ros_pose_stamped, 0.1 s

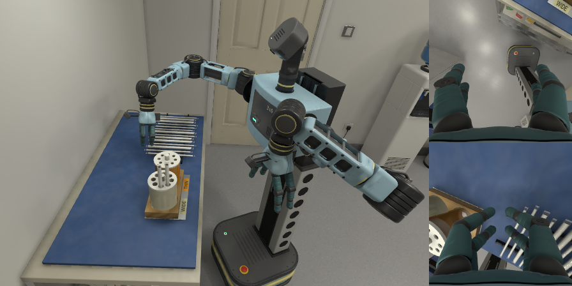R 538 -211 125, 14 28 -95, -6 -95 -29, 15, tips 19 -16 131, 19 15 131, -19 16 131, -19 -16 131. L 302 330 290, 0 0 -100, 0 -100 0, 112, tips 19 66 131, 19 -66 131, -19 -66 131, -19 66 131. Base. Camera 668 727 795, -35 -73 -58, -92 39 7
right_pose: {position: {x: 0.5377, y: -0.2115, z: 0.1250}, orientation: {x: -0.987, y: 0.041, z: -0.063, w: 0.145}}
right_gripper: {position: 0.0150}
right_thumb: {thumb_x: 0.0185, thumb_y: -0.0157, thumb_z: 0.1310}
right_index: {index_x: 0.0186, index_y: 0.0155, index_z: 0.1314}
right_middle: {middle_x: -0.0186, middle_y: 0.0155, middle_z: 0.1311}
right_ring: {ring_x: -0.0186, ring_y: -0.0160, ring_z: 0.1310}
left_pose: {position: {x: 0.3017, y: 0.3301, z: 0.2901}, orientation: {x: -1.000, y: 0.000, z: 0.000, w: 0.001}}
left_gripper: {position: 0.1117}
left_thumb: {thumb_x: 0.0185, thumb_y: 0.0661, thumb_z: 0.1310}
left_index: {index_x: 0.0186, index_y: -0.0661, index_z: 0.1310}
left_middle: {middle_x: -0.0186, middle_y: -0.0661, middle_z: 0.1310}
left_ring: {ring_x: -0.0186, ring_y: 0.0661, ring_z: 0.1310}
base: {forward: 0.0000, left: 0.0000, turn_left: 0.000}

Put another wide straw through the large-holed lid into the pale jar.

right_pose: {position: {x: 0.5414, y: -0.2647, z: 0.0891}, orientation: {x: -0.989, y: 0.127, z: 0.015, w: 0.073}}
right_gripper: {position: 0.0148}
right_thumb: {thumb_x: 0.0185, thumb_y: -0.0153, thumb_z: 0.1309}
right_index: {index_x: 0.0186, index_y: 0.0156, index_z: 0.1316}
right_middle: {middle_x: -0.0186, middle_y: 0.0158, middle_z: 0.1312}
right_ring: {ring_x: -0.0186, ring_y: -0.0165, ring_z: 0.1309}
left_pose: {position: {x: 0.3017, y: 0.3301, z: 0.2899}, orientation: {x: -1.000, y: 0.000, z: 0.001, w: 0.001}}
base: {forward: 0.0000, left: 0.0001, turn_left: 0.000}
